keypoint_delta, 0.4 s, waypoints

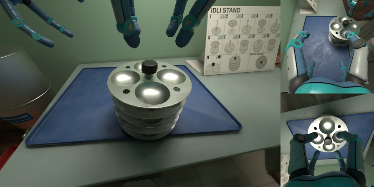R 21 23 154, 0 100 1, -70 0 72, 66, tips 0 -40 123, 39 0 123, 0 39 123, -39 0 123. L -168 15 263, 78 62 6, 50 -56 -67, 114, tips 0 64 123, 63 0 123, 0 -64 123, -64 0 123. Base. Head -6 42. Camera 257, 0 67 74, 100 0 0

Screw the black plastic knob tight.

R502476474504500497498500503t500500500i500500500m500500500r500500500 L500501500498502503503497497t500500500i500500500m500500500r500500500 B500500500
